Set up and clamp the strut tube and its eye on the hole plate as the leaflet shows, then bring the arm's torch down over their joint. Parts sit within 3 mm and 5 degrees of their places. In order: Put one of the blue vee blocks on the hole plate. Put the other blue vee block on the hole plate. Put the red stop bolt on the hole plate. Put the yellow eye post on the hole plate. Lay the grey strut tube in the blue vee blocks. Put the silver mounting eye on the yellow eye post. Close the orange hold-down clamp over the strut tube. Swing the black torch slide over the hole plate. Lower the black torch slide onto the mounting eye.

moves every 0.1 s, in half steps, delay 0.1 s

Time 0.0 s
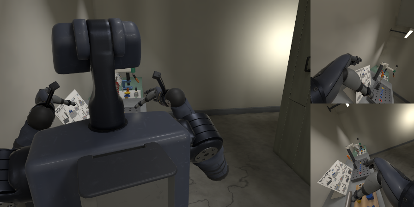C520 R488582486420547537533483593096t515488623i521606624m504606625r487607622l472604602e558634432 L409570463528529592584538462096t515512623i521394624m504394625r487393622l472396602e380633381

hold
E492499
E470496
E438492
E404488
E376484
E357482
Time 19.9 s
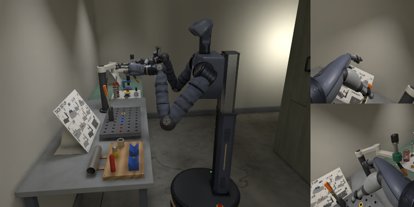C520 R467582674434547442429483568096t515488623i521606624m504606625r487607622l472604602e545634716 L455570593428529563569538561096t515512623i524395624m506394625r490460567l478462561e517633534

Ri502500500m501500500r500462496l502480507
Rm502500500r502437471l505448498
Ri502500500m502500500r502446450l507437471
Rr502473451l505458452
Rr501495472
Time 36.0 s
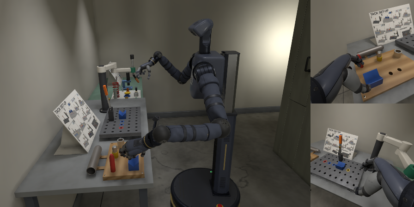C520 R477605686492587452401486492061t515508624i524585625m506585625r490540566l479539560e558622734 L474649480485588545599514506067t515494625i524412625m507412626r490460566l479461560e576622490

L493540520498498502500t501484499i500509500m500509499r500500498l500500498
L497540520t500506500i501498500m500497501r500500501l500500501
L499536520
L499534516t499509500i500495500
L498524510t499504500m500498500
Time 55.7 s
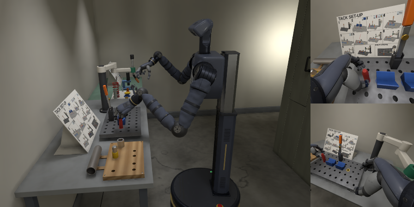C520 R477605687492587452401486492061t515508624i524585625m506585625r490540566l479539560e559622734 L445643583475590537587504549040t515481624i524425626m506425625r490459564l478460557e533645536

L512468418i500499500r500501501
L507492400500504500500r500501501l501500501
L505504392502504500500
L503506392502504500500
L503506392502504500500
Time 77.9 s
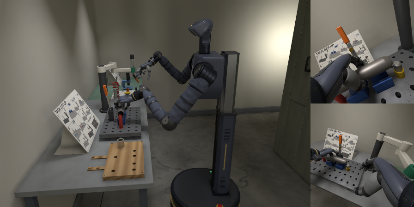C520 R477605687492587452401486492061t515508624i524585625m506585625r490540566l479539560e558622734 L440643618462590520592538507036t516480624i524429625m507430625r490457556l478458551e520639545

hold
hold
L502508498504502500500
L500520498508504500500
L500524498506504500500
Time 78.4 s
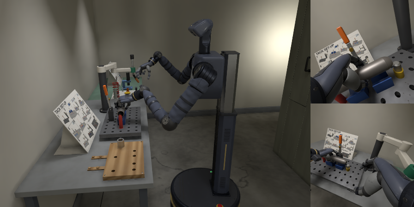C520 R477605687492587452401486492061t515508624i524585625m506585625r490540566l479539560e558622734 L440644619462590521592538507036t516480624i524429625m507430625r490457556l478458551e521639545

L502518498
L504516498
L504516498
L502508496
L502502494
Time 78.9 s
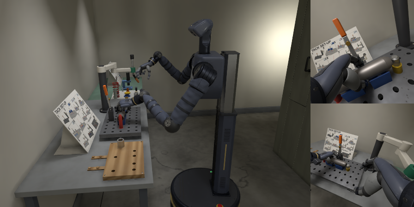C520 R477605687492587452401486492061t515508624i524585625m506585625r490540566l479539560e558622734 L440650618462589524592538506036t516480624i524429625m507430625r490457556l478458551e524641543

L502496494
hold
hold
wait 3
L500494496
hold
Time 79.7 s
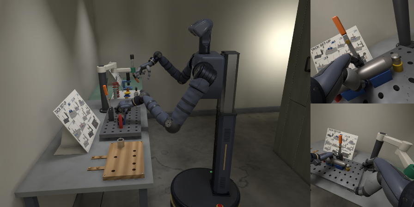C520 R477605687492587452401486492061t515508624i524585625m506585625r490540566l479539560e558622734 L440651618462589524592538506036t516480624i524429625m507430625r490457556l478458551e525641543

hold
hold
L500500498t502476494i498511497m499509497
Lt500499500i500500501m500501500
Lt500501500i500498500m500499500
L500498498500500500500t500502500i500497500m500497500
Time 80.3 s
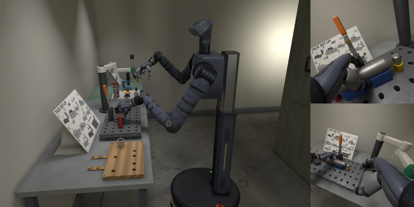C520 R477605687492587452401486492061t515508624i524585625m506585625r490540566l479539560e558622734 L440651617462589524592538506038t516482625i524429625m506430625r490457556l478458551e525641542

Lt500502500i500496500m500496500
L502500500t500506499i500492500m500492500r500501502l500501501
Lt500506499i500493500m500492500r500503503l500500503
Lt499504499r500502506l500501503
Lt499500500r500501504l501502506
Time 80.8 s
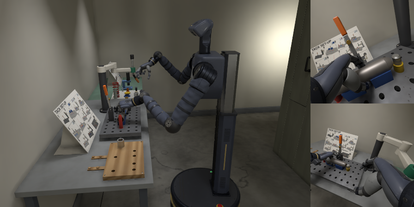C520 R477605687492587452401486492061t515508624i524585625m506585625r490540566l479539560e558622734 L440651617461589524592538506052t516489624i524421626m507422625r490458557l478459552e525641542

Lr500500503
L506488496t500502501i500496500m500495501r500500502l500500503
L517462489m500495500r500500502l500500502e495492486
L529444473500500496500t500501500m500497500r500500502e493488474
L540438458502500490500r500500502e496486464
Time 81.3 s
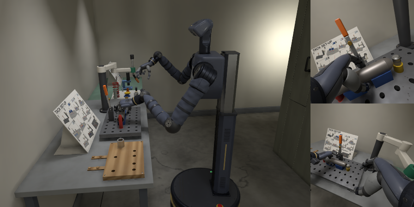C520 R477605687492587452401486492061t515508624i524585625m506585625r490540566l479539560e558622734 L441648616462589524592538506060t515491625i524416626m507416626r490459563l478460558e524641541

L545444440505500482500r500500502l501500501e500486454
L548452424507498476500r500500502e504484446
L542462410507498472500e509482436
L533472401509498470500e513478431
L517480393509498470500
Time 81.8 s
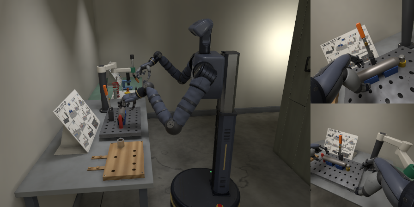C520 R477605687492587452401486492061t515508624i524585625m506585625r490540566l479539560e559622734 L453634600476593528597523509060t515491624i524415625m507415625r490460566l479461560e525637528

L503490390509496472500
L491498389511496474500
L483508391511496476500
L479520393511496480500
L475534397511494486500
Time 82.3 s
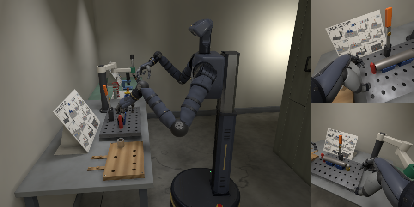C520 R477605687492587452401486492061t515508624i524585625m506585625r490540566l479539560e558622734 L455632572497593537599498513060t515491624i524415625m507415625r490460566l479461560e532630511

L479540399510494494500
L489540399508496504500
L499536398503498512500
L507532398501498516500
L508526408501498516500
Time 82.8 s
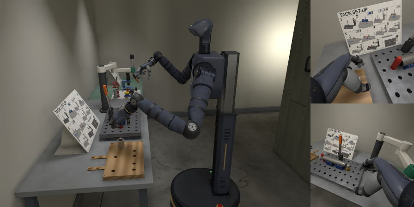C520 R477605687492587452401486492061t515508624i524585625m506585625r490540566l479539560e558622734 L451642545498590545599495515060t515491624i524415625m507415625r490460566l479461560e546628500

L507522428501498512500
L504514454
L501508478500500502500
L498502492500500502500
L500502500
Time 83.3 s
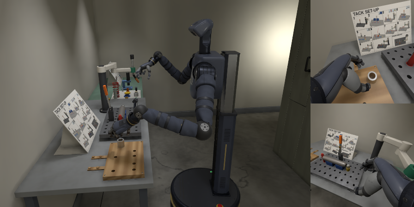C520 R477605686492587452401486492061t515508624i524585625m506585625r490540566l479539560e558622734 L452647528490588545599503516060t515491624i524415625m507415625r490460566l479461560e557627495

L500502502
L500502500
hold
L500500500
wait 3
L500500502
hold
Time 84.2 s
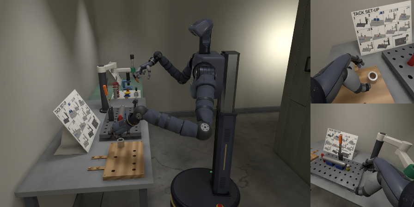C520 R477605687492587452401486492061t515508624i524585625m506585625r490540566l479539560e558622734 L452647528489588545599504517060t515491624i524415625m507415625r490460566l479461560e557627495

hold
L500500500
hold
L498504502t500497500i500503500m500503500
L498514508t500495500i499502500m500502500
L497528516t500497500i500503500m500503500
L497536520t500494500i499503500m500503500
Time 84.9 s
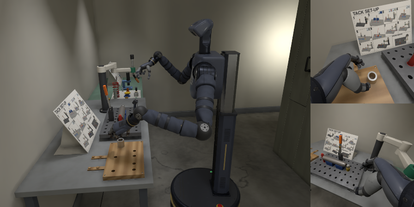C520 R477605687492587452401486492061t515508624i524585625m506585625r490540566l479539560e558622734 L451648529489588545599504516056t515489624i524417625m507417625r490460566l479461560e557628496

L495538522t500501500i500501500m500501500
L495538520t500501500
L497536520
L497528514
L498522510
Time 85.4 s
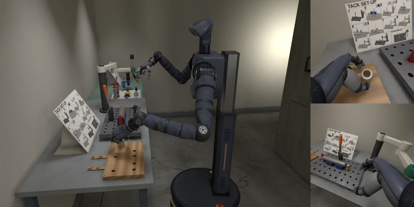C520 R477605687492587452401486492061t515508624i524585625m506585625r490540566l479539560e558622734 L450658534489588546599504516053t515487624i524419625m507419625r490460566l479461560e557632500

L498516508
L500512508
L500506504
hold
hold
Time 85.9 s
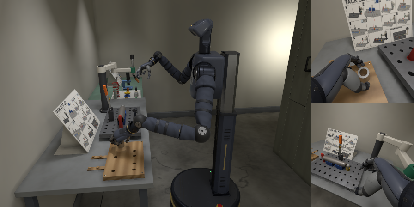C520 R477605687492587452401486492061t515508624i524585625m506585625r490540566l479539560e558622734 L450662536489588546599504516054t515487624i524419625m507418625r490460566l479461560e557634502

Lt500496500i500504500m500504500
Lt500488500i500512500m500512500
Li500512500m500512500
Lt500489500i500511500m500511500
Lt500498499i500500499m500500499
Lt501492498i499502499m499502498r500500498l500500498
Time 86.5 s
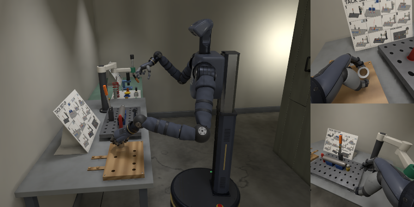C520 R477605687492587452401486492061t515508624i524585625m506585625r490540566l479539560e558622734 L450662536489588545599504517035t515479625i524429626m507429626r490460566l479461560e557634502

Lt501485496i499505498m499505497r500500497
Li499507499l501500497
Lt501484497i499509498m500508498r500500497
Lt501485497r500500497l501500498
Li499509498m500509498l500500498
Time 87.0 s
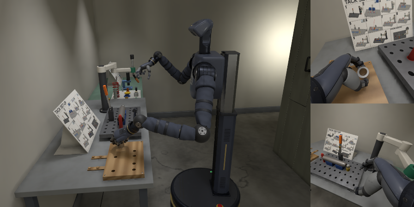C520 R477605687492587452401486492061t515508624i524585625m506585625r490540566l479539560e558622734 L450662536489588545599504516033t515477624i523429625m506428625r491460563l479461557e557634502

Lr499500497l500500498
Lm500508498l500500498
L500494500
L500470500r500499498l500499498
L500442504
L505420520500502500500
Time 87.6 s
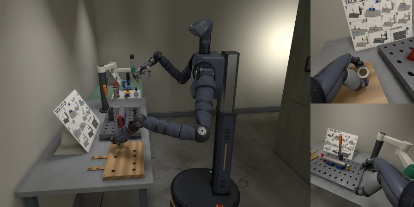C520 R477605686492587452401486492061t515508624i524585625m506585625r490540566l479539560e558622734 L450660536489588545599503516033t515477624i523430625m506429625r490460559l479460553e556633502

L514416543500506500500r500499499l500499498
L525436569500512500500
L532464590500518500500
L533480602500520500500t502484496r500499499
L531486604502518500500
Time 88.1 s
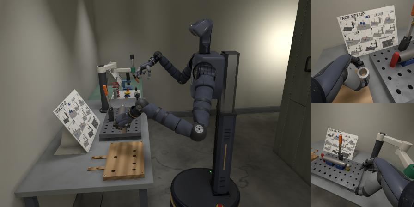C520 R477605686492587452401486492061t515508624i524585625m506585625r490540566l479539560e558622734 L454644550493589546600504509033t514477624i523430625m506429625r490458557l478459551e552631501

L527486605502516500500
L521488607500518500500
L515488607500516500500
L509490609500516500500
L505490608500516500500
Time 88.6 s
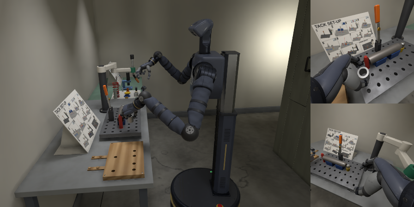C520 R477605686492587452401486492061t515508624i524585625m506585625r490540566l479539560e558622734 L461641578500589546600504493033t515477624i523430625m506429625r490458556l478459551e543636510

L499490608500514500500
L495492608502514500500
L493492610502514500500
L493492608500514500500
L491490608500514500500
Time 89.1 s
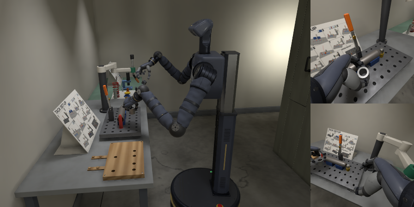C520 R477605687492587452401486492061t515508624i524585625m506585625r490540566l479539560e558622734 L460639607507588546598504479033t515477624i523430625m506429625r490458556l478459551e528639529

L491492608500514500500
L491492610502514500500e455482572
L483492607502514502500e442458549
L466492597500514502500e436444543
L437496569500510500500e446448548
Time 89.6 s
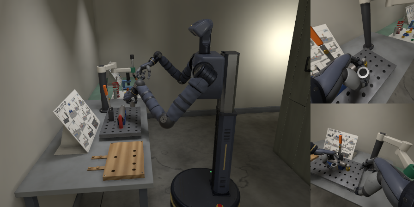C520 R477605687492587452401486492061t515508624i524585625m506585625r490540566l479539560e558622734 L458637637513588545594503467033t515477624i523430625m506429625r490458556l478459551e515634547

L418498544502508500500e458456550
L421498520e468462537
L436498503
L462498496502500502500
L484498495
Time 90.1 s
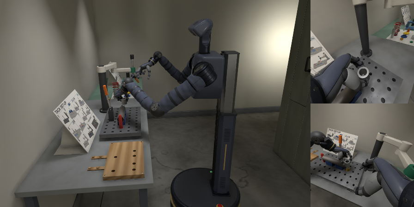C520 R477605687492587452401486492061t515508624i524585625m506585625r490540566l479539560e559622734 L440637648516588544592503460033t515477624i523430625m506429625r490458556l478459551e504622558

L496500498
L498502498
hold
hold
hold
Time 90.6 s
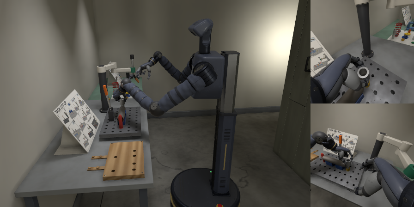C520 R477605687492587452401486492061t515508624i524585625m506585625r490540566l479539560e559622734 L438638647515588544592504460033t515477624i523430625m506429625r490458556l478459551e503622559

hold
hold
L502498498
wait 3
L502500502494500500500
L502502502490500500500
L502502502
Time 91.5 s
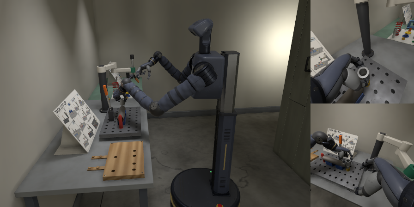C520 R477605687492587452401486492061t515508624i524585625m506585625r490540566l479539560e559622734 L438638647515589542592503460033t515477624i523430625m506429625r490458556l478459551e503622559

L502504500
L502508500
L502514500
L500520500
L500522500
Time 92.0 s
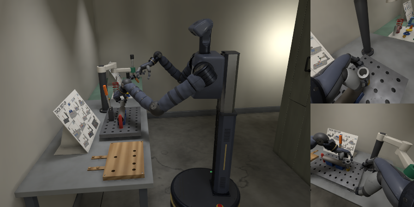C520 R477605687492587452401486492061t515508624i524585625m506585625r490540566l479539560e559622734 L438641648516590540592502460033t515477624i523430625m506429625r490458556l478459551e503622560

L500522500
L502522500
L502522500
L500518498
L500510498
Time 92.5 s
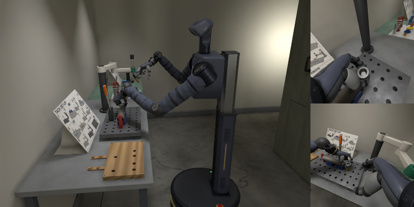C520 R477605687492587452401486492061t515508624i524585625m506585625r490540566l479539560e559622734 L438647648516590541592502460033t515477624i523430625m506429625r490458556l478459551e505624560

hold
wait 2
L500498500t501492499i500504500m500504499
Lt501500500i500501500m500501500
Lt500502500i500499500m500499500
Lt500502500i500497500m500497500
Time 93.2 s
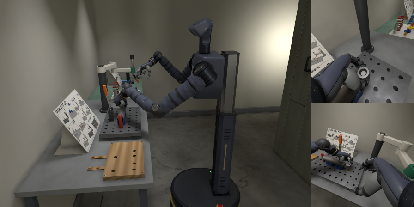C520 R477605687492587452401486492061t515508624i524585625m506585625r490540566l479539560e559622734 L438648648515590541592502460034t515478624i524429626m506429625r490458556l478459551e505625560

Lt500503500i500496500m500496500
Lt500506500i500494500m500494500r500501502l500501501
Lt500505500i500495500r500503503l500502505
Lr500501506
Lr500501504
